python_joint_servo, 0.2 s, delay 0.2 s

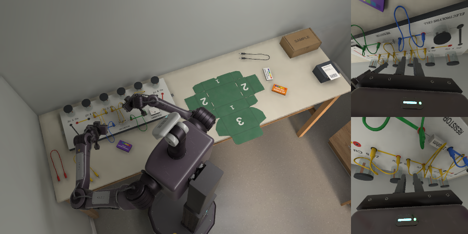R joints 12 21 -17 104 -29 -68 50, 597 -179 985, 64 1 -77, -4 100 -2, 20. L joints 59 36 -67 91 -52 -17 72, 594 29 1015, 39 -51 -76, 79 61 0, 20. Torso joints 837. Base. Camera -222 353 2612, 28 -36 -89, -78 -62 0
right.servo_j([0.218, 0.372, -0.290, 1.808, -0.508, -1.179, 0.875])
right.gripper.move(0.020)
left.servo_j([1.035, 0.637, -1.163, 1.583, -0.904, -0.296, 1.258])
left.gripper.move(0.020)
torso.move(0.837)
base.move(0.000, 0.000, 0.000)

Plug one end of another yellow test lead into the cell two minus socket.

right.servo_j([0.378, 0.368, -0.262, 1.641, -0.917, -1.083, 0.610])
right.gripper.move(0.032)
left.servo_j([1.036, 0.636, -1.163, 1.582, -0.906, -0.295, 1.258])
